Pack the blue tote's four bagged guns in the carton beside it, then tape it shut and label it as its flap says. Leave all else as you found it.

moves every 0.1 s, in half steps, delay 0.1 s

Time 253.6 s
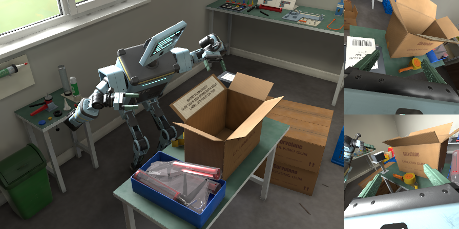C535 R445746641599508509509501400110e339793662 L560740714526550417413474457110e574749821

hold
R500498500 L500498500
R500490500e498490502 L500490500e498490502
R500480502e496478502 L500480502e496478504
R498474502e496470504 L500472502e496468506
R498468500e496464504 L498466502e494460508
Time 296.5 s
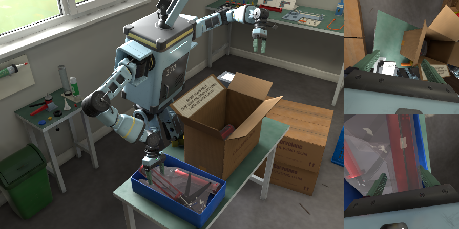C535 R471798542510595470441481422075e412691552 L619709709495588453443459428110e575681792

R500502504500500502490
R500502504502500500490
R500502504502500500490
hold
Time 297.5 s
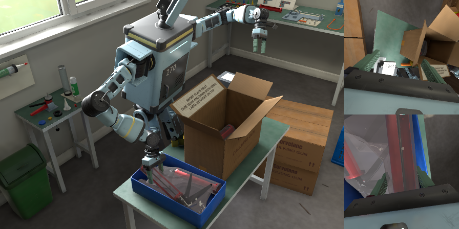C535 R471797542509595470441481422068e412691552 L619709708495588453443459428110e575681792

R508406496506494506500
R506406496506492506500
R508404494504494504500
R506402494502496502500
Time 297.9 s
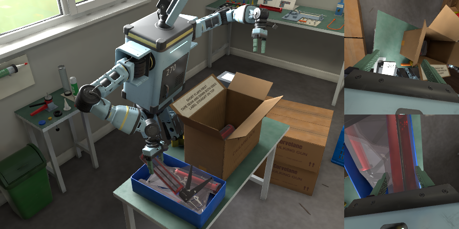C535 R473778542506597476446483417068e403687557 L619709709496588453443459428110e575681792

R502398492500496500500
R493394488496496496500
R485394477492496496500
R476396467490494496500
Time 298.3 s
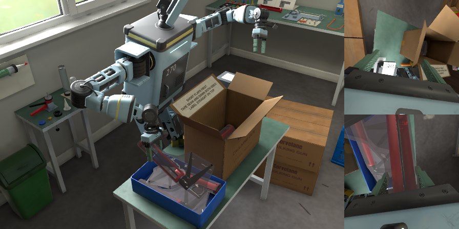C535 R472756540505597477449483416068e395684562 L619709708495588453443459428110e575681792

R474400461488492495500e460504538
R474400461486492495500e466508534
R476398463488492495500e477506525
R482396465490488492500e483504519
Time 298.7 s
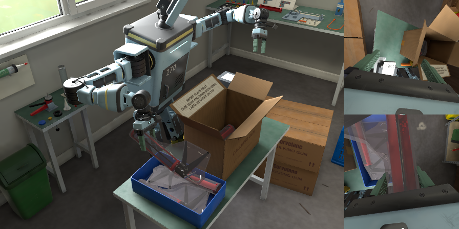C535 R466734532509595470455477414068e388684569 L619709708496588453443459428110e575681792

R491396470490484490500e492506510
R501390476489480488500e498504502
R509392484491476488500e508502492
R520392491491472488500e515498483
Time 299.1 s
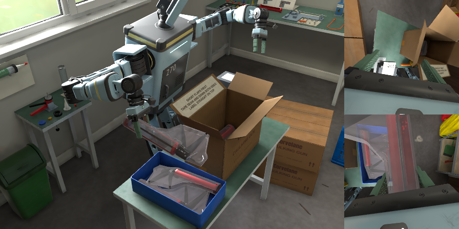C535 R465711526519592467466474410068e386685571 L619709708495588453443459428110e575681792

R534402500493468488500e523498475
R547420510495466488500e533496468
R559442521496466492500
R570464533496466494500
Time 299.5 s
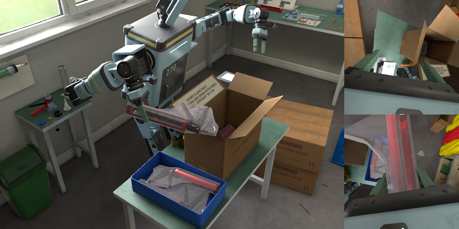C535 R473692527533589470488473405068e391684565 L619709708496588453443459428110e575681792

R578482540498464498500
R582494546500462498500
R584500548500462498500
R584500550500464500500
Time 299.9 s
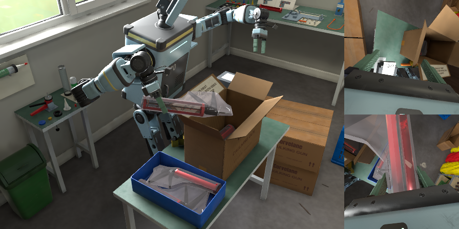C535 R490689536540589479515471405068e401681558 L619709708495588453443459428110e575681792

R582500550500464500500
R582500550500464498500
R582500550500464500500
R582500550500462500500
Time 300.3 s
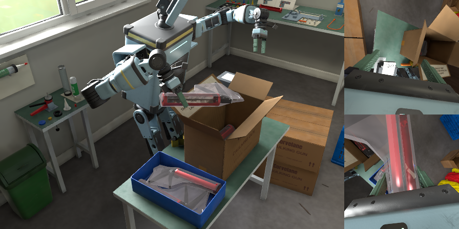C535 R508690546542590490541472413068e414678551 L619709708495588453443459428110e575681792

R584500550500462500500
R584500552500464500500e577484482
R585498558498466502500e583482486
R585496564496470504500e596480492
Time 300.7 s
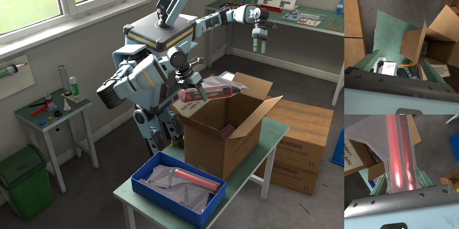C535 R526690558541591501564472429068e432675545 L619709708495588453443459428110e575681792

R583496570494474506500e604478499
R579496572492480508500e606476507
R575494573490486510500e609472517
R573492575490488510500e609470527
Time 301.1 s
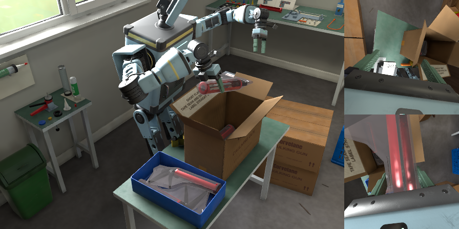C535 R544690573534594502578473443068e456670545 L619709708495588453443459428110e575681792

R572492577488490511500e608468537
R572496577488490511500e606470545
R569510573488490511500e598478550
R563530565490492508500e584492548
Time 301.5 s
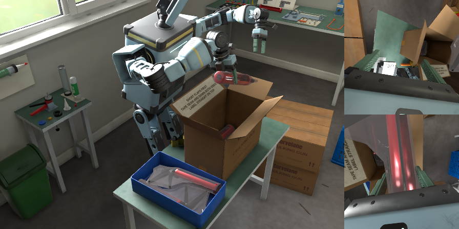C535 R560690589525597494584476452068e480662553 L619709709495588453443459428110e575681792

R540562544494494504500e551518526
R517584519e518538499
R502562502502498500500
R498518498
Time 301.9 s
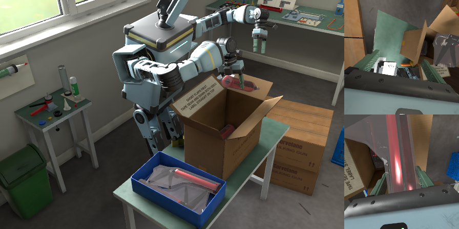C535 R567704597521597490587477456068e493665559 L619710709495588453444459428110e575681792

hold
hold
R500500500504500500500
hold
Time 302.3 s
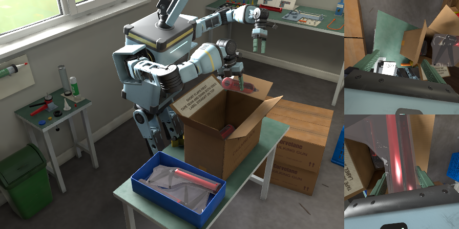C535 R567705597521597490587477457068e493666559 L619709709495588453443459428110e575681792

R500498500504500498500e494490500
Re490468502
Re486454505
Re484440509
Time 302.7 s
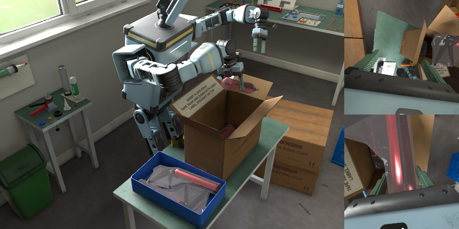C535 R567705597521597491587477457068e492665559 L619709708496588453443459428110e575681792

R500494500e484442511
Re485438517
Re485444517
Re487446519
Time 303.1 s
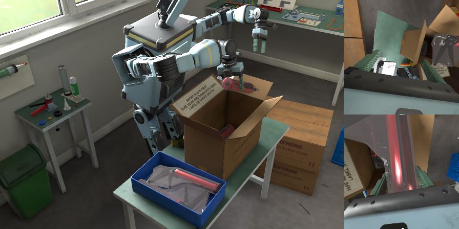C535 R567705596521597491587477457068e489654561 L619709709495588453443459428110e575681792

hold
hold
hold
hold
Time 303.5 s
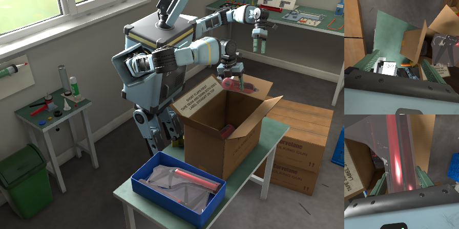C535 R567705596521597491587477457068e488647563 L619709709495588453443459428110e575681792

hold
R500542502
R500588502
R500612500504500500500e518546489
R502604500504500500500
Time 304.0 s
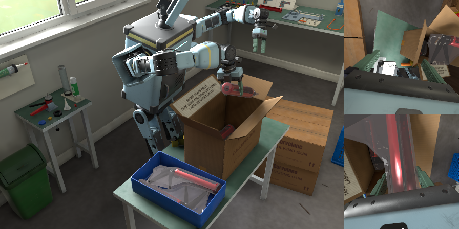C535 R567714597521597490587477456068e489651562 L619709709495588453443459428110e575681792

R500602500
R498606502
R500604502504500500500
R500604500e522550503
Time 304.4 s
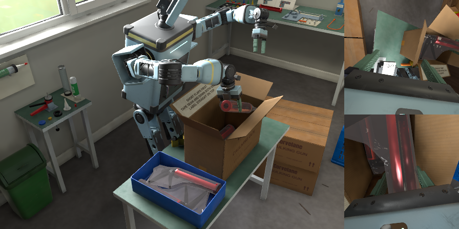C535 R567738596521597491587477456068e493662561 L619709709495588453443459428110e575681792

R500602500502500500500e526548509
R500596502498502500500e529552511
R502594506496504502500e533554517
R502588502494504502500
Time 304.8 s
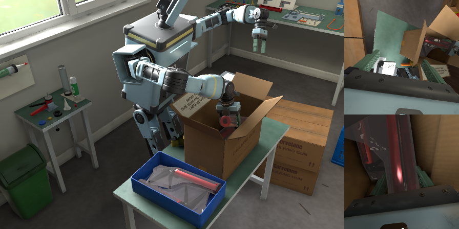C535 R567760596520597490586478455068e499673562 L619709708495588453443459428110e575681792

R494580490486508505500
R483578479480514507500
R479574473476516509500
R477570471472516511500e532554537
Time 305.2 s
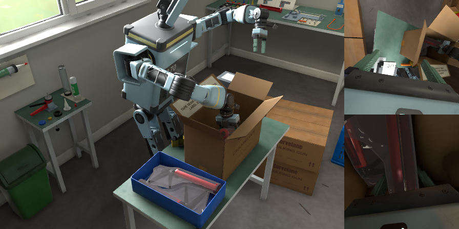C535 R566779595515596478584476451068e506683567 L619709709496588453443459428110e575681792

R481564477473514513500e526562537
R485558483477514513500e526558541
R489554486480514511500e522558541
R491552486480512509500e516566539
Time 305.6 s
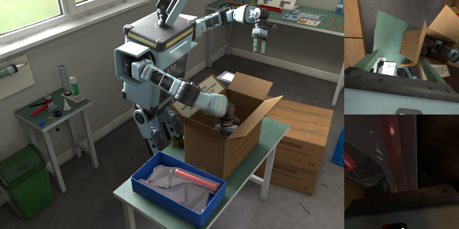C535 R562794589502592460580475446068e512695575 L619709708495588453443459428110e575681792

R491552488480512511500e514568545
R490550490480512511500e516560549
R496528494
R498508498494502500500
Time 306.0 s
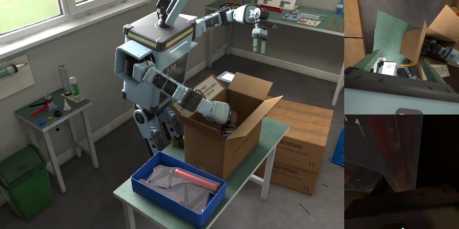C535 R560805587490585449577474442068e515709584 L619709708495588453443459428110e575681792

hold
hold
R500500500498500500500
hold
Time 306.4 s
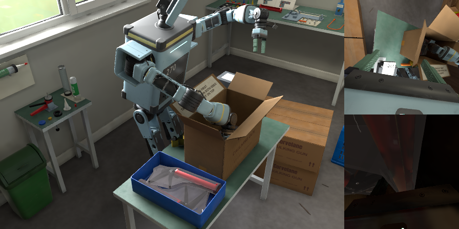C535 R560806587489584447576473441067e515710586 L619709709496588453443459428110e575681792

R500500500498500500518
hold
hold
hold
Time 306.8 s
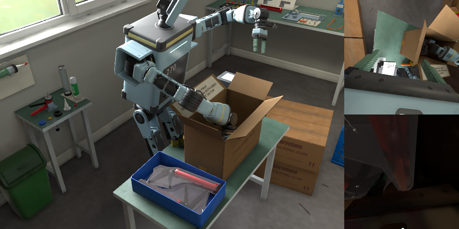C535 R560806587489583446576472442086e515710586 L619709709495588453443459428110e575681792

R500488508
R505464522
R507446532
R508440534
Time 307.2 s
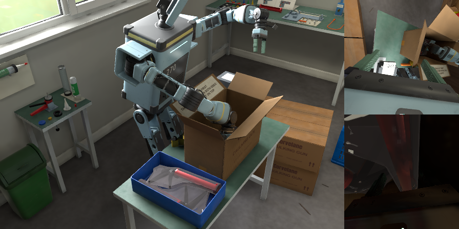C535 R560803589489583446576472442085e516708586 L619709708495588453443459428110e575681792

R503430528
R501414522
R499400518
R497394514
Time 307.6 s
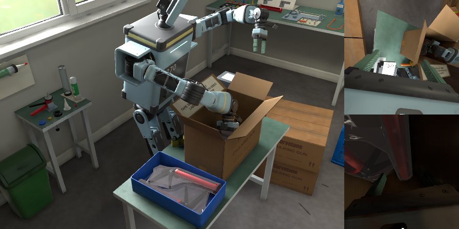C535 R561787595489583446576472442085e517698584 L619709709495588453443459428110e575681792

R495392512
R495394512
R496394510
R496392510
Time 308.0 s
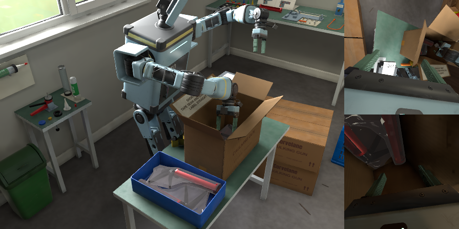C535 R560764598489583446576472442085e516683579 L619709709495588453443459428110e575681792

R496392510
R494394510e488430499
R492394510e484412507
R488394507502504498500e476410505
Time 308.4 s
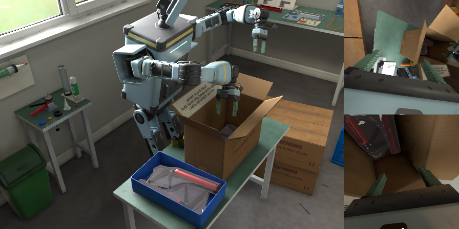C535 R560741600489583446576472442085e514669578 L619709708495588453443459428110e575681792

R480400499504512492503e464420494
R465416490507522488500e453440476
R457434482509528484500
R455454478509530482500
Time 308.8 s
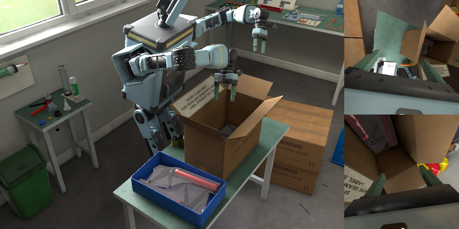C535 R555719600489585449569470435088e506652576 L619709709495588453443459428110e575681792

R455470476509530482500
R455482474509530482500
R457490474509532480500
R459492474509532480500
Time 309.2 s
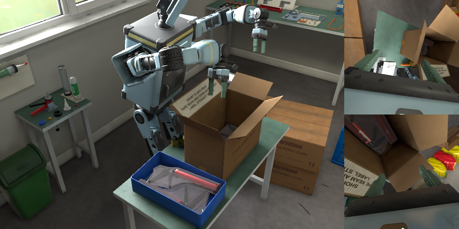C535 R545712595492590457548466419088e493648567 L619709709495588453443459428110e575681792

R457496474509530482500
R457498472509530482500
R459496472509530482500
R459496472511530481500
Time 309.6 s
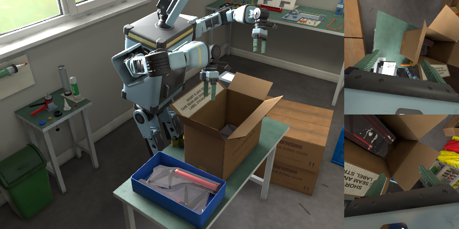C535 R536711589497594465523467409088e479649558 L619709709495588453443459428110e575681792

R459498474511530481500e423510470
R459498472509530482500e421510474
R459496472509530482500
R457498474509530482500
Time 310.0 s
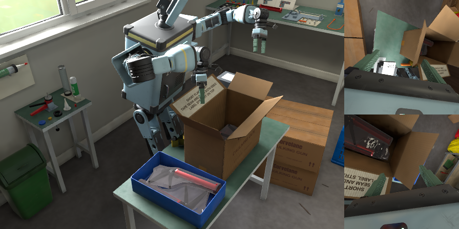C535 R527710583504596472497472404088e463651552 L619709708496588453443459428110e575681792

R459496472509530480500
R457496470509530480500
R454498466509530482500
R452500462509530482500
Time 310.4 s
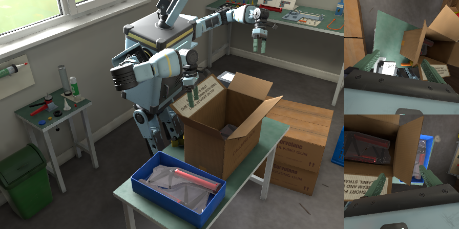C535 R517709577513597477471482406088e445658548 L619709709495588453443459428110e575681792

R446504454509530482500
R437508445509530482500
R433514435507526484500
R431522427505520488500
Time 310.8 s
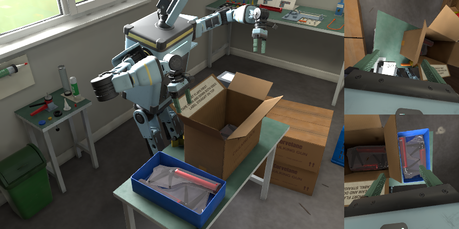C535 R506710567522596480449494414088e423670548 L619709709495588453443459428110e575681792

R432530423504512492500
R434534421502506496500
R436536421e440560545
R436536421e450554542
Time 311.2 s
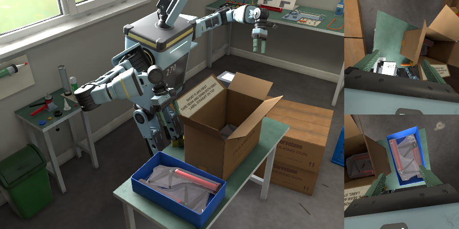C535 R491716551527595481440501420088e402686557 L619709709495588453443459428110e575681792

R451530438e468540534
R477512471
hold
R502502502
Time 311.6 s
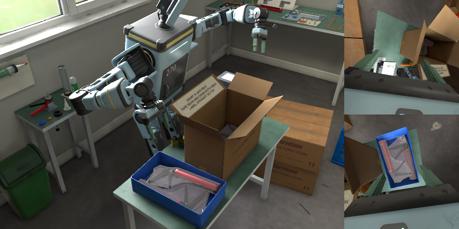C535 R481722538527594481440501420088e394695564 L619708708496588453443459428110e575681792

hold
hold
hold
hold
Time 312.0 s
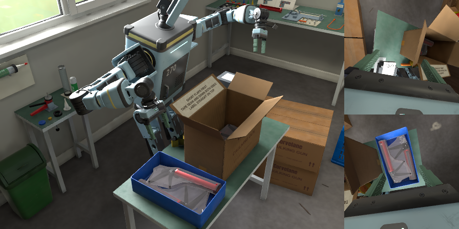C535 R481722538526595481440501420088e394695564 L619709709495588453443459428110e575681792

hold
R532532497504500494474
R564564493508500490500
R576576491509500488500
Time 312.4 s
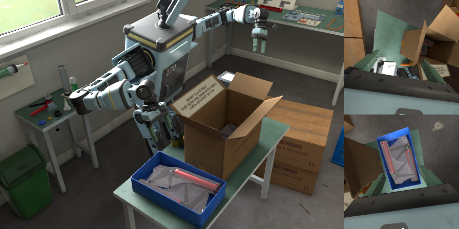C535 R485727538529594483440504420088e395694563 L619709709496588453443459428110e575681792

R578574490509500486500
R576572491509498484500
R576572491509498484500
R576572491509500484500
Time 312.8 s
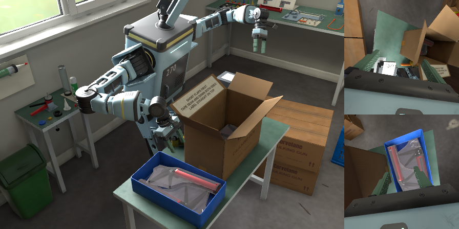C535 R502743536538592490442516420062e403688557 L619709709496588453443459428110e575681792

R578574490509500486500
R578574488509498486500
R576572489509498484500e577504472
R574574491511500483500e577516476
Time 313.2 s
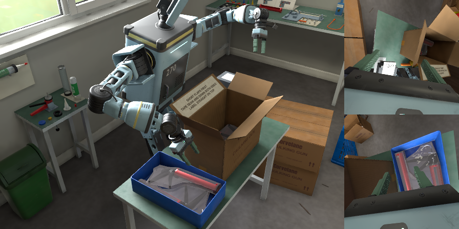C535 R518759534547588497445527421062e418683549 L619709709495588453443459428110e575681792

R572580493511500481500
R560584493513498481500
R548578494515498477500
R530576495513500477500
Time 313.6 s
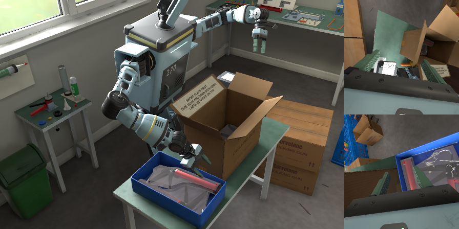C535 R532776533558581506450542424062e434688545 L619709709496588453443459428110e575681792

R512570497513500479500
R504562498513500479500e503572514
R500540498507500486500
hold
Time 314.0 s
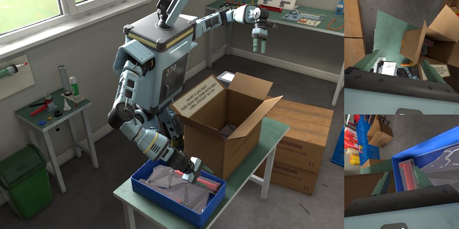C535 R534790533570570514457557430062e438703546 L619709709496588453443459428110e575681792

R502500500
hold
hold
hold
R504524504512498493500
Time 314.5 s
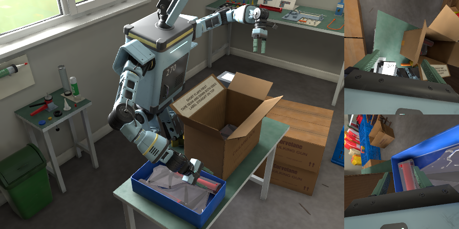C535 R535791533570569514458557429062e439705547 L619709709495588453443459428110e575681792

R508550508523496485500
R510562510527496483500
R514554507523498483500
R518542509514500489500
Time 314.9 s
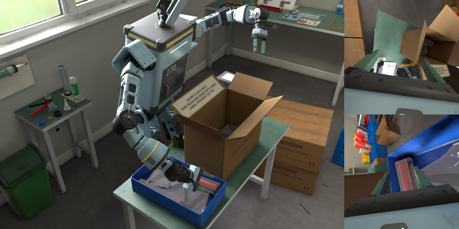C535 R536799535576561525465570437062e442717551 L619709708495588453443459428110e575681792

R523530511506500496500
R526522509
R524522509
R516514505
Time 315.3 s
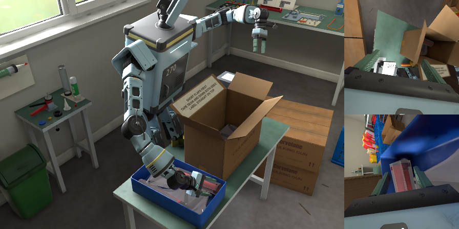C535 R541806537579555529469576442062e450727555 L619709709496588453443459428110e575681792

R508506504500500500460
R506506506498500500460
R506506504498500502460
R502506502498500502490
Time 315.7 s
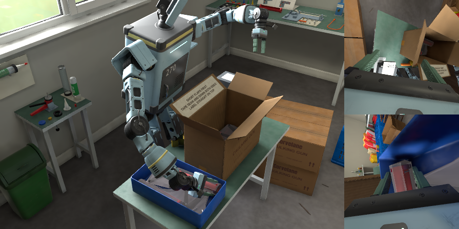C535 R543807537579554529470576442055e452728557 L619709709496588453443459428110e575681792

R502506502498502502490
R502506502498502502490
hold
hold
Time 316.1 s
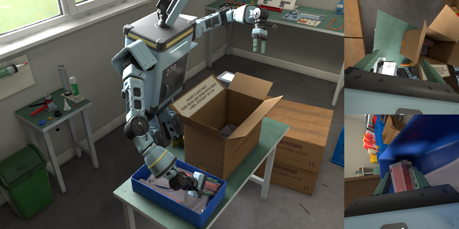C535 R543808537579554529470576442055e452728557 L619709709495588453443459428110e575681792

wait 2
R500480498
R494460490
R483458471
R470480455
